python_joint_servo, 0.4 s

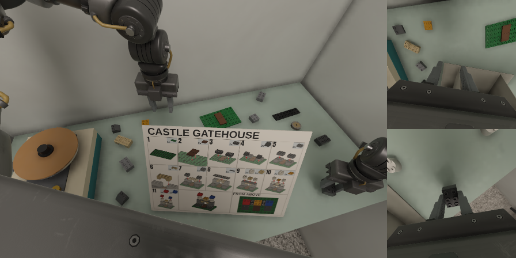R joints 98 57 -123 125 -65 -11 -19, 389 -371 55, 0 0 -100, -11 -99 0, 30. L joints 114 28 -115 117 -68 13 5, 470 200 195, 0 0 -100, 15 -99 0, 42. Torso joints 741. Base. Camera 120 16 626, 56 13 -82, 23 -97 0
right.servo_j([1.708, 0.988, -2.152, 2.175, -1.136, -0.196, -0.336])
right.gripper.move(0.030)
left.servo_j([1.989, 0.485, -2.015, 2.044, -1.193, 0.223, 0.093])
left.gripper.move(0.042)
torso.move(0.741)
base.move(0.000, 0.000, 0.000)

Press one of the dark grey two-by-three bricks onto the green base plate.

right.servo_j([1.712, 0.757, -2.102, 1.997, -1.130, -0.081, -0.085])
right.gripper.move(0.001)
left.servo_j([1.988, 0.486, -2.015, 2.046, -1.192, 0.220, 0.095])
